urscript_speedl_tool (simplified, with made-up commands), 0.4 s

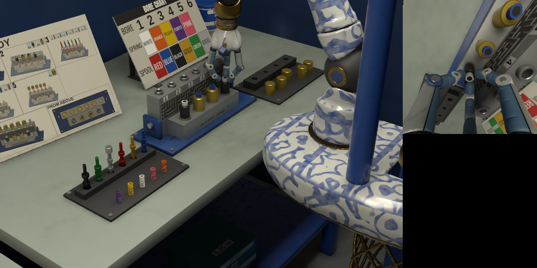R 61 827 1686, -3 100 1, -78 -2 62, 20, tips 0 -18 147, 16 10 147, -15 9 146. Base. Camera 938, 0 52 86, 100 1 0

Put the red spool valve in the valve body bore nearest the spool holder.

speedl(in_tool([-0.001, -0.001, -0.024, 0.00, 0.00, 0.00]), a=5)
rq_move(212)
set_thumb([0.000, 0.000, 0.000])
set_index([-0.001, -0.003, 0.000])
set_middle([0.003, -0.002, 0.002])
set_base([0.000, 0.000, 0.000])
